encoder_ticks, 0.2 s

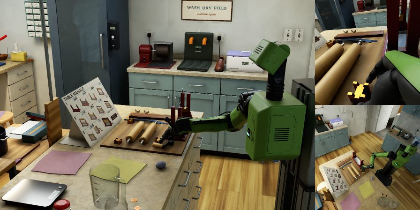R joints -9 54 118 -96 140, 436 -506 32, 62 -24 -75, -35 -94 1, 26, tips 15 18 124, 15 76 125, 6 43 74, -10 40 66. Torso joints 663. Base. Camera 595 1331 889, -7 -94 -34, -100 8 -1
1951,2665,3390,955,3642,26,15,18,124,15,76,125,6,43,74,-10,40,66,663,0,0,2048

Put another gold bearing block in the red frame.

1966,2649,3365,969,3615,26,15,18,124,15,75,125,6,44,74,-10,40,66,663,0,0,2048
